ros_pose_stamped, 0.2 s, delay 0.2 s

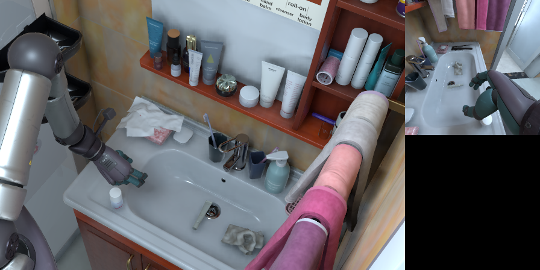R 469 206 278, 54 11 -83, 6 -99 -10, 49, tips 15 15 124, 24 79 126, 7 78 125, -10 40 66, -21 39 60. Camera 113 -543 1542, 37 47 -80, 82 -57 4
pose: {position: {x: 0.4688, y: 0.2064, z: 0.2785}, orientation: {x: -0.957, y: -0.016, z: -0.283, w: 0.055}}
gripper: {position: 0.0485}
thumb: {thumb_x: 0.0155, thumb_y: 0.0149, thumb_z: 0.1243}
index: {index_x: 0.0240, index_y: 0.0787, index_z: 0.1257}
middle: {middle_x: 0.0066, middle_y: 0.0782, middle_z: 0.1251}
ring: {ring_x: -0.0097, ring_y: 0.0398, ring_z: 0.0657}
little: {little_x: -0.0214, little_y: 0.0389, little_z: 0.0595}

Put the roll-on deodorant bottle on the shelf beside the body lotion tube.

pose: {position: {x: 0.3866, y: 0.2207, z: 0.2199}, orientation: {x: -0.971, y: -0.083, z: -0.221, w: 0.023}}
gripper: {position: 0.0484}
thumb: {thumb_x: 0.0156, thumb_y: 0.0145, thumb_z: 0.1244}
index: {index_x: 0.0240, index_y: 0.0785, index_z: 0.1257}
middle: {middle_x: 0.0066, middle_y: 0.0783, middle_z: 0.1250}
ring: {ring_x: -0.0097, ring_y: 0.0398, ring_z: 0.0658}
little: {little_x: -0.0210, little_y: 0.0389, little_z: 0.0593}
